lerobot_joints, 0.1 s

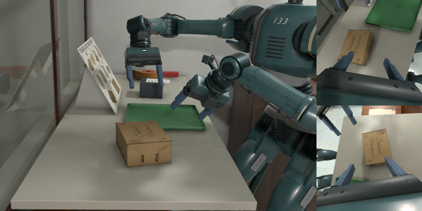R joints 86 43 -84 94 -71 68 138, 496 -91 197, 1 55 -83, 100 -2 0, 88. L joints 41 47 -43 124 -108 69 139, 424 85 157, 27 -62 -74, -93 3 -37, 88. Torso joints 370. Base. Camera 861 971 471, -34 -89 -29, -94 35 4
{"right_j1.pos": 86.2, "right_j2.pos": 42.9, "right_j3.pos": -83.8, "right_j4.pos": 94.2, "right_j5.pos": -70.9, "right_j6.pos": 67.8, "right_j7.pos": 138.4, "right_grip.pos": 80, "left_j1.pos": 40.8, "left_j2.pos": 47.0, "left_j3.pos": -43.2, "left_j4.pos": 123.8, "left_j5.pos": -108.1, "left_j6.pos": 69.3, "left_j7.pos": 139.2, "left_grip.pos": 80, "t1.pos": 370.1, "forward.pos": 0.0, "left.pos": 0.0, "turn_left.pos": 0.0}

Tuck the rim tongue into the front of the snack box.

{"done": true}
